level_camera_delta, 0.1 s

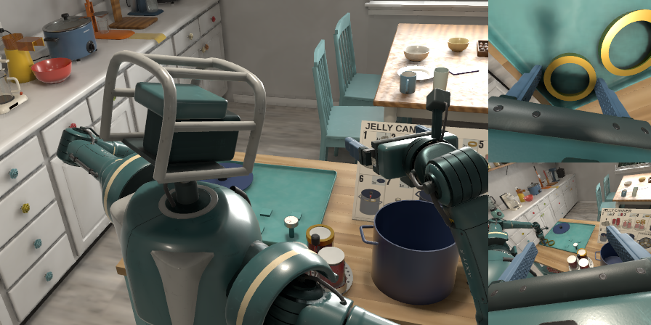R 197 423 766, -19 24 95, 98 -1 20, 110. L -294 989 1371, 0 100 0, 46 0 -89, 84. Base. Camera 1876, -4 51 86, 100 8 0

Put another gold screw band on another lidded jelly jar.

R500500500 L500500500500500500478
